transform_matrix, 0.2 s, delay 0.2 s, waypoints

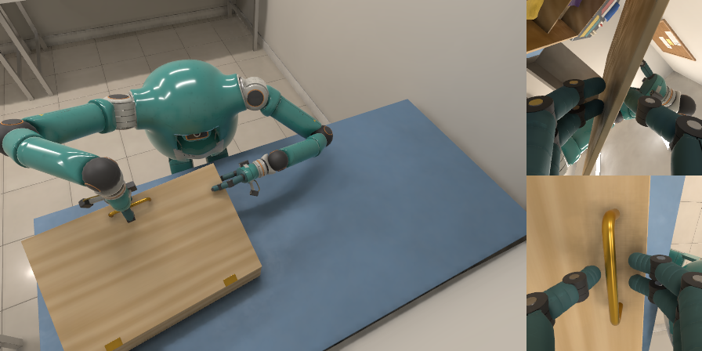R 438 -242 265, -24 -6 -97, -95 -21 24, 25, tips 0 -21 145, 12 21 146, -12 21 146. L 413 9 219, 21 -98 1, 64 14 75, 17, tips 0 18 145, 12 -16 147, -12 -16 147. Base. Camera 938 -46 1030, -53 22 -82, 31 95 5
right matrix: 0.213 -0.948 -0.237 0.438 -0.977 -0.206 -0.056 -0.242 0.004 0.243 -0.970 0.265; gripper: 0.025; thumb: 0.000 -0.021 0.145; index: 0.012 0.021 0.146; middle: -0.012 0.021 0.146
left matrix: 0.737 0.642 0.211 0.413 0.154 0.144 -0.978 0.009 -0.658 0.753 0.007 0.219; gripper: 0.017; thumb: 0.000 0.018 0.145; index: 0.012 -0.016 0.147; middle: -0.012 -0.016 0.147
base: 0.000 0.000 0.000

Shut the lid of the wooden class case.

right matrix: 0.214 -0.951 -0.225 0.440 -0.977 -0.208 -0.053 -0.242 0.004 0.231 -0.973 0.265; gripper: 0.018; thumb: 0.000 -0.017 0.145; index: 0.012 0.018 0.146; middle: -0.012 0.017 0.146
left matrix: 0.735 0.644 0.212 0.414 0.153 0.146 -0.977 0.009 -0.660 0.751 0.009 0.220; gripper: 0.014; index: 0.012 -0.015 0.146; middle: -0.012 -0.011 0.145
